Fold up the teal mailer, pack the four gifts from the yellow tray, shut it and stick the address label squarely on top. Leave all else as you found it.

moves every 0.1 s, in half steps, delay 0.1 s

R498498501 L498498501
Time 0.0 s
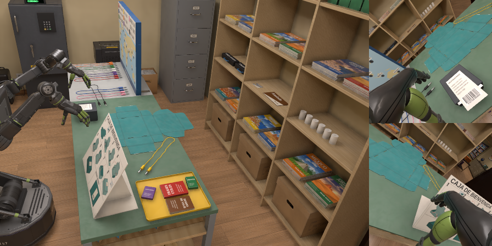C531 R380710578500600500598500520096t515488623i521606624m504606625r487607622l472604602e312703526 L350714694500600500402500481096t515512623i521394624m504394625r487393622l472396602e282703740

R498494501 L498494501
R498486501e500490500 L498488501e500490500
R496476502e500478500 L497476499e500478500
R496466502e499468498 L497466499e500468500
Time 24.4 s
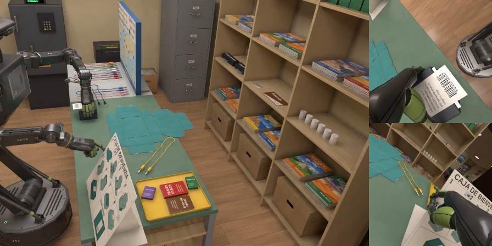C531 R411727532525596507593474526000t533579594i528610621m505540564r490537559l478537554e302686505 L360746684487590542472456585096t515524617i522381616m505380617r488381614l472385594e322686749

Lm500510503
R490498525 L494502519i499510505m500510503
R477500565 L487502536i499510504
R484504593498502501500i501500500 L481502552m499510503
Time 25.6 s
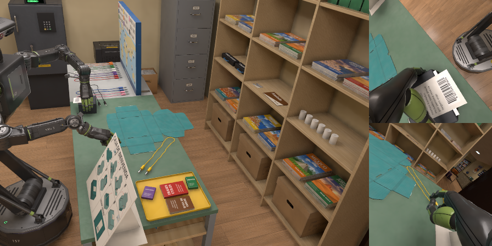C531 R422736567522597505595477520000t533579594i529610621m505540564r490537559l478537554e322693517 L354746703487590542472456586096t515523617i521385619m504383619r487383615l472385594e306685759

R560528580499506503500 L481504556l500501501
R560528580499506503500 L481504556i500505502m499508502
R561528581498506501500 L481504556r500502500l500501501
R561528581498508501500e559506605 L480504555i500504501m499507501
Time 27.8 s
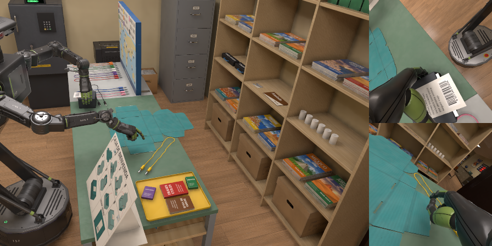C531 R447749598519598502597481512000t533579594i529610621m505540564r490537559l478537554e347699557 L349743719486589543472455585096t515523617i521383617m505385620r487384616l472388597e292681765

L545438487494484492500m499501500r500498500l500497498
L569464490489476487500m500496499r500498499l500496497e533490490
L568486493489476487500m500495498l499496497
L558494496492480488500
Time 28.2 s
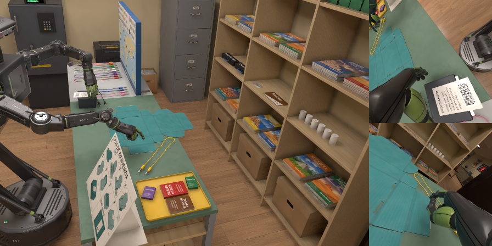C531 R447748599519598502597481512000t533579594i529610621m505540564r490537559l478537554e347699557 L360730716487592536458462582096t515523617i521383617m504386620r488383615l473388596e297679763

L553500498492480488500m500498499
L555502499492480488500
L562504498491478487500
L567506496491476487500
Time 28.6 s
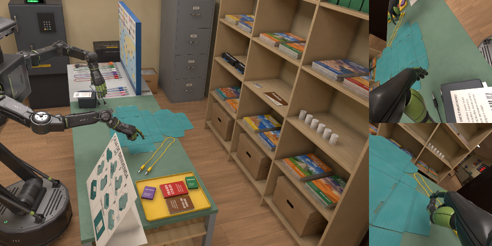C531 R447748599519598502597481512000t533579594i529610621m505540564r490537559l478537554e347699557 L373731716489595528444471577096t515523617i521383617m504383619r488382615l472386595e302680762

L572508497490474485500
L578508499489472483500
L580510498487472484500
L580510498487472482500
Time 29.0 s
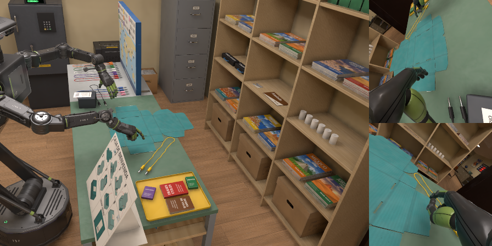C531 R447748598519598502597481512000t533579594i529610621m505540564r490537559l478537554e347699557 L388733716494598520429482567096t515523617i521383617m504383619r488382615l472386595e308682759

L580512498488470481500e534510479
L582510499488470481500e535510476
L581510497489470483500e539514471
L581512497489470483500e542516468
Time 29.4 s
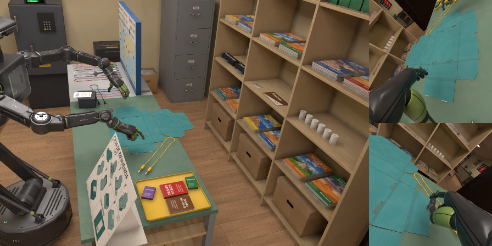C531 R447748598519598502597481512000t533579594i529610621m505540564r490537559l478537554e347699557 L406735715503599510414497551096t515523617i521383617m504383619r488382615l472386595e315685754

L581512497488470481500
L581510497488470481500
L581512497487470482500
L581512497487470482500
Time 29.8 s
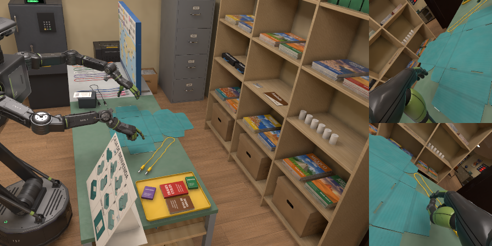C531 R447748598519598502597481512000t533579594i529610621m505540564r490537559l478537554e347699557 L427739715514599502405513528096t515523617i521383617m504383619r488382615l472386595e324688747

L581512497488470481500
L574510496489472483500
L546506497495482489500
hold
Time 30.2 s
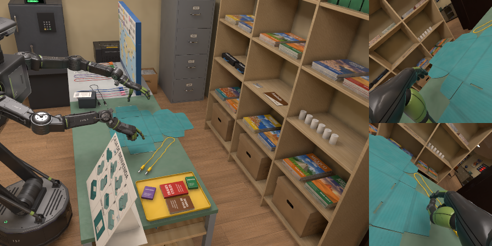C531 R447748598519598502597481512000t533579594i529610621m505540564r490537559l478537554e347699557 L444742714525597496403526506096t515523617i521383617m504383619r488382615l472386595e333693736

hold
L496496500
hold
Lt516490504i501496498m500497500r500499500
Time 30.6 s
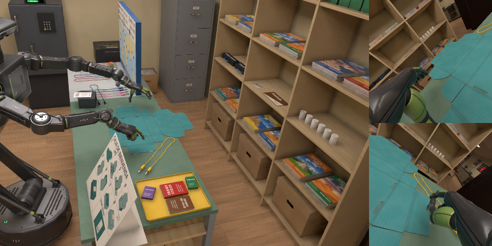C531 R447748598519598502597481512000t533579594i529610621m505540564r490537559l478537554e347699556 L445742715527596497404527505096t515523617i521383617m504383619r488382615l472386595e334694734

Lt548461502i503486492m500491499r499495498l499499499
Lt562430487i504481487m500475492r498485493l496496497
Lt545408466i504481484m500469485r496482490l492494494
Lt499408455i503487488m500478487r496483489l490490489
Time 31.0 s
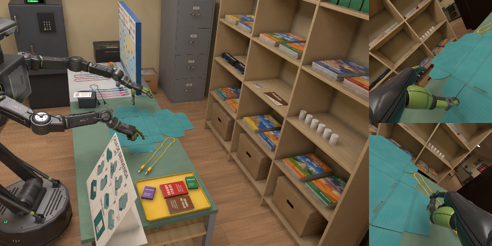C531 R447748598519598502597481512000t533579594i529610621m505540564r490537559l478537554e347699557 L445742715527596497404527505094t572475614i524367608m504365615r486372610l469385594e334694734

Lt482439466i502492492r497489491l492494493
Lt476469484m500496496l496498498
Lt489494500i501503503m500506506l499500500
Lt491506511i502512511m500546523r501525517l500507507
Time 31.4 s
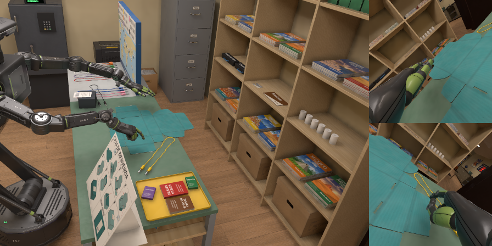C531 R447748598519598502597481512000t533579594i529610621m505540564r490537559l478537554e347699557 L445742715527596497404527505032t564400574i527357597m504349604r483358600l461378587e334694734

Lt488514516i502525520m501596506r505579515l506544518
Lt480519516i501528519m501601459r507602476l515579499
Lt480515510m501562439r506574445l516574463
Lt486509504i500511505r503527445l519536450
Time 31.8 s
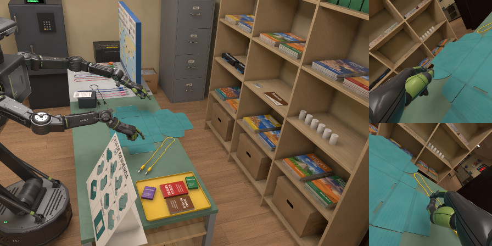C531 R447748598519598502597481512000t533579594i529610621m505540564r490537559l478537554e347699557 L445742715527596497404527505000t544414592i529384618m505456594r489453600l463447599e334694734

Lt492503499
Lt498503501m500500495r500500492l500500490
Lt499503501l500500497 B500499500
B501493505
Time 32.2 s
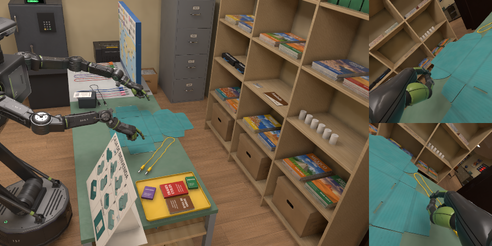C531 R447748598519598502597481512000t533579594i529610621m505540564r490537559l478537554e347699557 L445742715527596497404527505000t533419593i529390621m505460565r490462560l478463556e334694734

B504482515
B506469526
B509458534
B511449541
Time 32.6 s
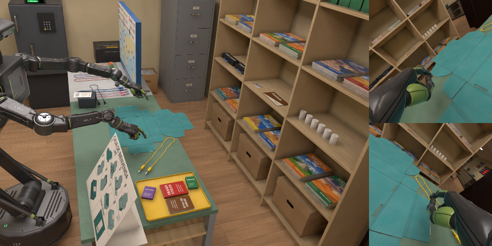C531 R451748600519598503597481517000t533579594i529610621m505540564r490537559l478537554e352699553 L443742716527596498404527499000t533422595i529390621m505460564r490463559l478463555e332694730

B512444546
B513441549
B513442549
B512446546
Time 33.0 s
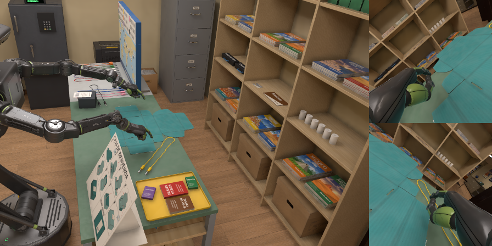C531 R459748601519598506594481529000t533579594i529610621m505540564r490537559l478537554e368699542 L437742715527596502404527488000t533422595i529390621m505460564r490463559l478463555e325694715

B510452540
B508461532
B505472523
B503485512
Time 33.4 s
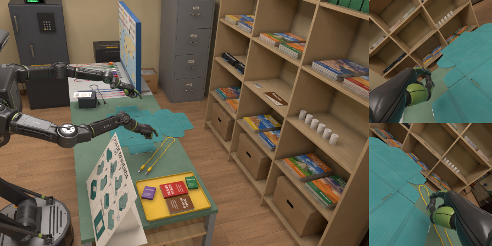C531 R468749604517598508589481541000t533579594i529610621m505540564r490537559l478537554e383699535 L431742714526596506407527476000t533422595i529390621m505460564r490463559l478463555e319694701

hold
hold
hold
hold
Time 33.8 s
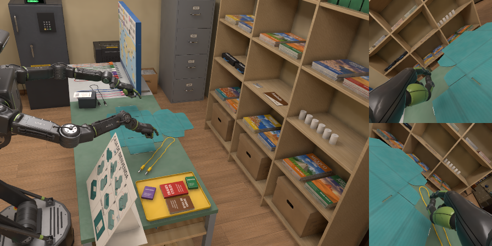C531 R468748606518598508589481542000t533579594i529610621m505540564r490537559l478537554e386699534 L430742716526596506407527474000t533422595i529390621m505460564r490463559l478463555e319694699

hold
hold
hold
hold
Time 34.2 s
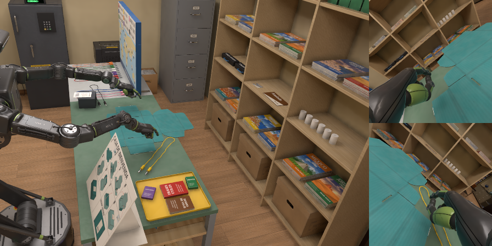C531 R468748605518598508589481542000t533579594i529610621m505540564r490537559l478537554e386699534 L430742715526596506407527474000t533422595i529390621m505460564r490463559l478463555e319694698

hold
R497516499502500495500 L496530497
R497536499504500491500 L496562497502500499500
R497546499504500491500 L496576497
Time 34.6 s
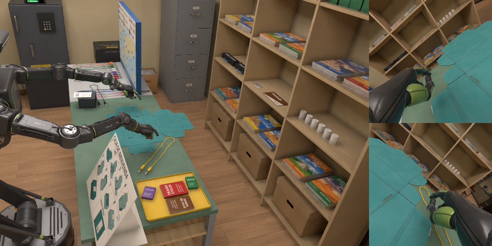C531 R468751605520598509588478542000t533579594i529610621m505540564r490537559l478537554e386700534 L430746715526596506407527474000t533422595i529390621m505460564r490463559l478463555e319695698

R499542498504500491500 L497566499502500499500
R497546499 L496560500502500499500
R496544497501500497500 L495550498
R497526499 L496528497
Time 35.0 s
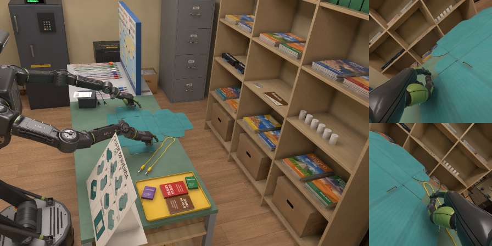C531 R469761605524596511587473541000t533579594i529610621m505540564r490537559l478537554e384706534 L430761716526596507407527475000t533422595i529390621m505460564r490463559l478463555e321702694

R497508499 L498506496
Li500501501
hold
hold
Li500502501
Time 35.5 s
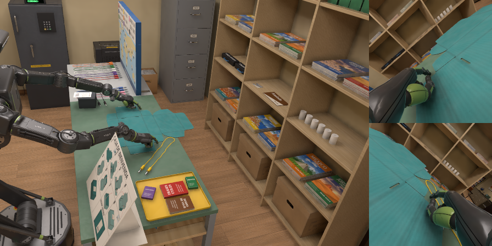C531 R469764605525596511587473541000t533579594i529610621m505540564r490537559l478537554e383708536 L430763716527596507407528475000t533422595i529389621m505460564r490463559l478463555e322704692

R498498496
Li500503501
R498498496
hold
Li500503501
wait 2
R499498498 Li500503501
R499500498
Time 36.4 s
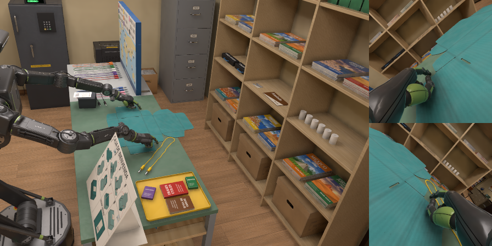C531 R469764605525596511587473541000t533579594i529610621m505540564r490537559l478537554e383708535 L430763716528596507408528475000t533422595i529389621m505460564r490463559l478463555e322705692

R500502500
R494502501 L491502491
R485500501 L485502483i500504501
R477500498 L479504477i500504502
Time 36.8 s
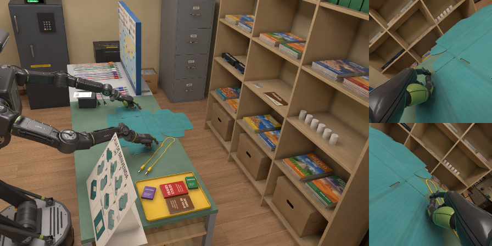C531 R468765605525596511587473541000t533579594i529610621m505540564r490537559l478537554e383709536 L430763715528596507408528475000t533422595i529389621m505460564r490463559l478463555e321705692

R471500496 L474504475i500505502
R461500493501500502500 L462504474500500504500
R450500485498500505500 L451508473499500507500i500507503
R444500481 L443510475498500510500
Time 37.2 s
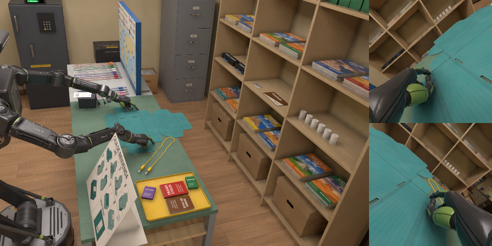C531 R463765605525596511587473541000t533579594i529610621m505540564r490537559l478537554e382711530 L426764711527596507408528475000t533422595i529387620m505460564r490463559l478463555e315706697

R441500480498500505500i499498501 L439514477498500510500
R441502476496498506500 L437516478498500510500i500509504
R442502473497498508500i499497502 L437518473497500513500i500511504
R445504471497500508500i500496502 L439520468497500513500i499513505
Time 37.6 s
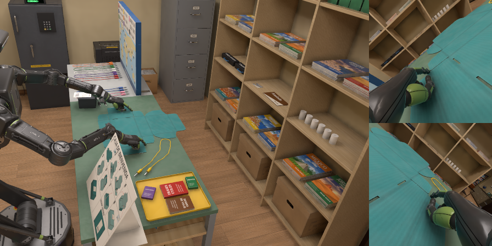C531 R451765600521597510588476542000t533579594i529613620m505540564r490537559l478537554e380713519 L415764706525597506407526474000t533422595i529382618m505460564r490463559l478463555e305707702

R451506469496500506500 L442520464497500513500i499516506
R455510464495500507500i500493503 L445522461498502514500i499518507
R456512461496500509500i499491503 L447522457498502514500i500520508
R455514460496500509500 L445522453497500517500i500522508
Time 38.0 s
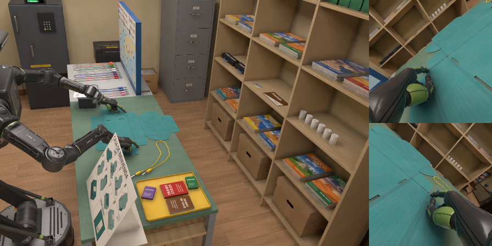C531 R439765593518598508589481542000t533579594i530616619m505540564r490537559l478537554e377714510 L403765699521598505406522474000t533421594i528378616m505460564r490463559l478463555e297707705

R454516456496500509500i498488504 L443522453497500517500i501524509
R453516454494500510500i499488504 L443524453497502517500i501526509
R453516454493500513500i498485506 L443526453498502519500i500529510
R451518455493500513500i498483507 L442526451498502519500i500530510
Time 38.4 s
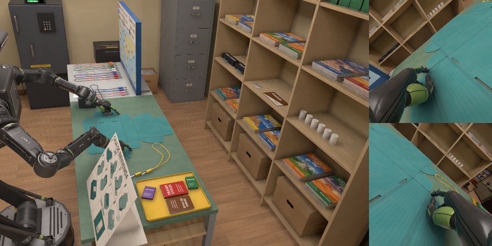C531 R430765585515599507589484542000t533579594i530619617m505540564r490537559l478537554e373714500 L393764691518598504406519473000t533422595i529378616m505460564r490463559l478463555e291707707

R451520455493500513500i498480508 L442526451496502520500i500532510
R450520453493500513500 L439526450497502521500i500534510
R449522452491500513500i497478509 L439526450497502521500i500535510
R449522452491500513500i496476509 L439526450497504521500i500537510
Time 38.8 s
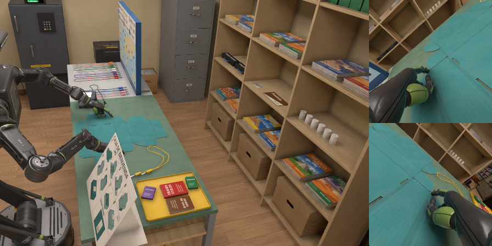C531 R420765576512599506589487543000t533579594i531621616m505540564r490537559l478537554e368712491 L384763682515599504405516472000t533422595i529380616m505460564r490463559l478463555e286707708

R447522453492502515500i496475510 L439526450496504522500i499538509
R446522451490502516500i496473510 L437526451496502522500i499538509
R448522450490500516500i496472510 L436526452496502524500i498538508
R449524452490500516500i496471510 L438526453i498538508
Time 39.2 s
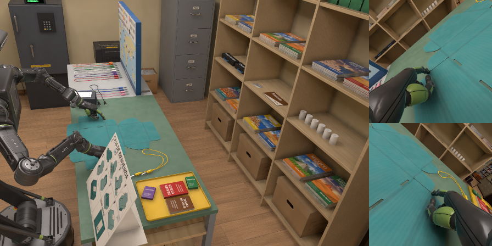C531 R410764567509600505590490543000t533579594i531621616m505540564r490537559l478537554e363709482 L374762672512599502405512472000t533422595i530385619m505460564r490463559l478463555e282707709

R454524456i495470510 L445528456498502523500
R459522462489502514500i495468510 L451526464i498535506
R466522468i495467510 L455526469497504521500i498535506
R469522469491500513500i495466509 L459524471497504521500i497535506
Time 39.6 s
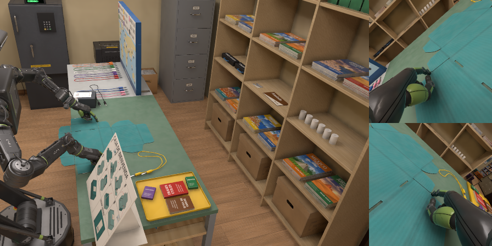C531 R402763560507600504590492543000t533579594i530618618m505540564r490537559l478537554e358704475 L366761665510600501404510472000t533422595i530389620m505460564r490463559l478463555e280708709

R469522469491500513500 L459522471
R474522475i495467508 L466522477i497533505
R483524484491502513500i495466507 L475526486498502519500i497531505
Ri496466506 Li498529504
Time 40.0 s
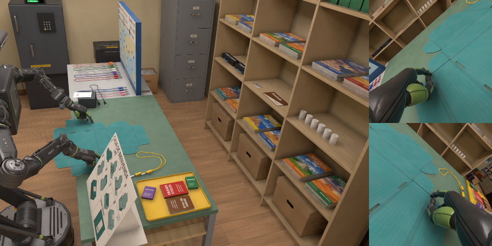C531 R398762556506600504590493543000t533579594i529613620m505540564r490537559l478537554e354701471 L361760661508600501404508473000t533422595i529392622m505460564r490463559l478463555e279708709

Ri496466506
Ri496466506
R488516495 L499512498i497528505
R485496505492498511500i495466506 L522484504499502521500
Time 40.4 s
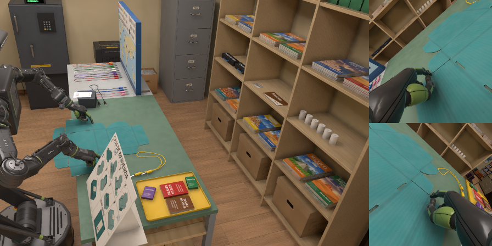C531 R398762556506600504590493543000t533579594i529611621m505540564r490537559l478537554e354701470 L361760661507600501404507473000t533422595i529392622m505460564r490463559l478463555e279708709

R478488522495494507500 L539466507497502521500
R467494541499490503500i498476502 L541462506498502519500i498517501
R456498555501488497500i500488500 L541458506499504516500i500493499
R446498567504486491500i501494500 L540460505497504517500i501483497
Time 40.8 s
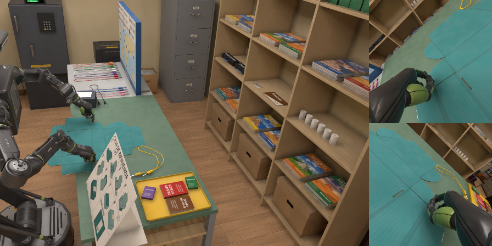C531 R393759562506600504588493547000t533577596i524582626m505540564r490537559l478537554e356702472 L369754662495600499403495474000t533423596i527416627m505460564r490463559l478463555e288706708

R443496573505486488500i502500500 L543458505496502515500i501481497
R441496574507486487500i502503500e518554549 L545458505496502515500
R455496558506488490500i503509500e513540540 L534468501497502513500i501489497
R478498527t499501499i502517498 L515484499
